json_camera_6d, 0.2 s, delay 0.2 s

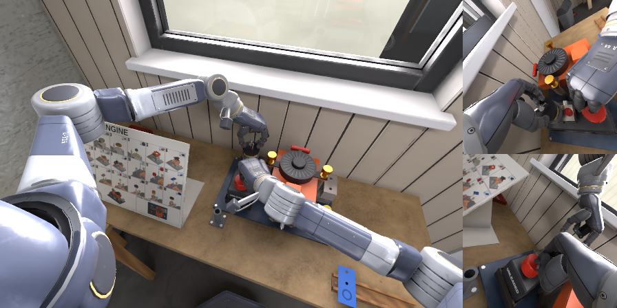R 37 79 667, -12 36 93, -31 -90 31, 0, tips 21 44 80, 17 50 125, 6 44 74, -10 40 66, -22 38 60. L 66 -34 684, 0 65 76, -100 7 -6, 32, tips 15 -23 125, 23 -70 126, 6 -69 126, -10 -40 66, -22 -39 59. Base. Camera 690, 0 -65 -76
{"right": {"position": [0.037, 0.079, 0.667], "rotation": [-0.943, 0.248, -0.222, -0.309, -0.900, 0.307], "gripper": 0.000, "thumb": [0.021, 0.044, 0.080], "index": [0.017, 0.050, 0.125], "middle": [0.006, 0.044, 0.074], "ring": [-0.010, 0.040, 0.066], "little": [-0.022, 0.038, 0.060]}, "left": {"position": [0.066, -0.034, 0.684], "rotation": [0.089, 0.759, -0.645, -0.996, 0.069, -0.056], "gripper": 0.032, "thumb": [0.015, -0.023, 0.125], "index": [0.023, -0.070, 0.126], "middle": [0.006, -0.069, 0.126], "ring": [-0.010, -0.040, 0.066], "little": [-0.022, -0.039, 0.059]}, "base": [0.000, 0.000, 0.000]}

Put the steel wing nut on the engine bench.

{"right": {"position": [0.040, 0.088, 0.682], "rotation": [-0.946, 0.248, -0.210, -0.308, -0.891, 0.333], "gripper": 0.000, "thumb": [0.021, 0.044, 0.080], "index": [0.015, 0.061, 0.127], "middle": [0.006, 0.044, 0.075], "ring": [-0.010, 0.040, 0.066], "little": [-0.022, 0.038, 0.060]}, "left": {"position": [0.065, -0.033, 0.687], "rotation": [0.088, 0.758, -0.646, -0.996, 0.068, -0.056], "gripper": 0.021, "thumb": [0.015, -0.030, 0.124], "index": [0.023, -0.064, 0.125], "middle": [0.006, -0.064, 0.125], "ring": [-0.010, -0.040, 0.066], "little": [-0.021, -0.039, 0.059]}, "base": [0.000, 0.000, 0.000]}
